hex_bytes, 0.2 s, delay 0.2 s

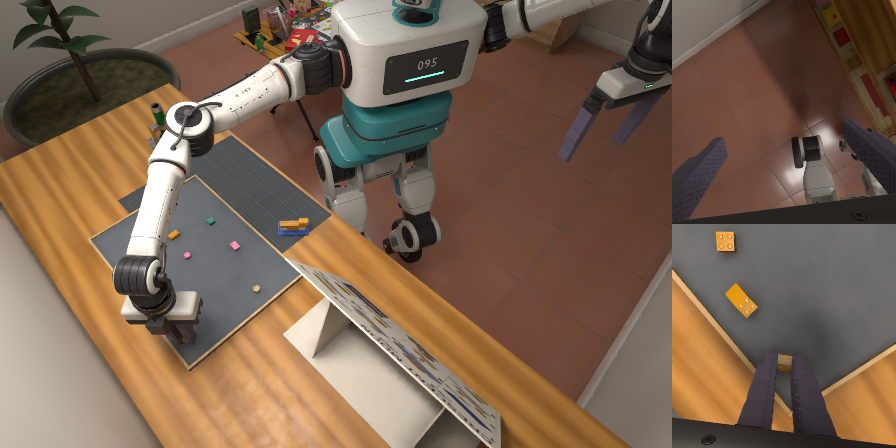R -320 845 337, 0 100 0, 100 0 0, 15. L 514 567 624, 0 100 0, -93 0 -36, 128. Base. Camera 1665, 0 80 60, 100 0 0

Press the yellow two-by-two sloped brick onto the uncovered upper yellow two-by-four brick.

800801774800800800FFF800800800800800800000800800800
